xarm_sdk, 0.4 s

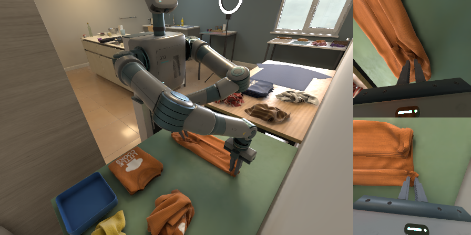R 616 -76 23, 0 0 -100, 100 -9 0, 16. L 281 -64 43, 0 34 -94, -31 -89 -33, 14. Base. Camera 782 -616 699, -59 57 -57, 72 70 -4
right.set_servo_cartesian([615.7, -76.5, 23.1, -179.8, 0.0, 85.1])
right.set_gripper_position(103)
left.set_servo_cartesian([281.0, -63.9, 42.6, -160.9, 6.2, -17.3])
left.set_gripper_position(95)
base.move(0.0, 0.0, 0.0)

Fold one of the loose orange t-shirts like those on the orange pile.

right.set_servo_cartesian([614.5, -76.7, 39.9, -180.2, -0.2, 85.1])
right.set_gripper_position(236)
left.set_servo_cartesian([282.0, -68.7, 54.0, -160.9, 6.2, -17.2])
base.move(0.2, 0.0, 0.0)
